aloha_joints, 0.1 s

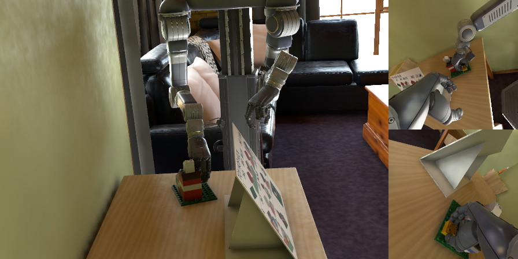R joints -24 -6 0 95 -4 -52 -4, 416 -64 40, 5 -11 -99, 89 46 0, 25, tips 15 26 124, 24 66 125, 6 66 125, -10 42 56, -22 42 51. L joints 47 -18 -34 134 23 -100 -55, 303 134 203, 0 0 -100, -68 73 0, 44, tips 15 -17 124, 24 -76 125, 6 -76 125, -10 -40 66, -21 -39 60. Torso joints 649. Base. Camera 2005 336 777, -92 -24 -32, -23 97 -8
[0.812, -0.313, -0.590, 2.340, 0.399, -1.743, -0.955, 0.46, 0.015, -0.017, 0.124, 0.024, -0.076, 0.125, 0.006, -0.076, 0.125, -0.010, -0.040, 0.066, -0.021, -0.039, 0.060, -0.421, -0.096, 0.001, 1.650, -0.075, -0.902, -0.077, 0.27, 0.015, 0.026, 0.124, 0.024, 0.066, 0.125, 0.006, 0.066, 0.125, -0.010, 0.042, 0.056, -0.022, 0.042, 0.051, 0.649, 0.000, 0.000, 0.000]

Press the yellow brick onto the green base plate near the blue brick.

[0.812, -0.313, -0.590, 2.340, 0.399, -1.743, -0.955, 0.46, 0.015, -0.017, 0.124, 0.024, -0.076, 0.125, 0.006, -0.076, 0.125, -0.010, -0.040, 0.066, -0.021, -0.039, 0.059, -0.422, -0.098, 0.001, 1.627, -0.069, -0.878, -0.085, 0.11, 0.018, 0.059, 0.112, 0.022, 0.050, 0.120, 0.005, 0.050, 0.118, -0.011, 0.042, 0.056, -0.021, 0.041, 0.052, 0.649, 0.000, 0.000, 0.000]
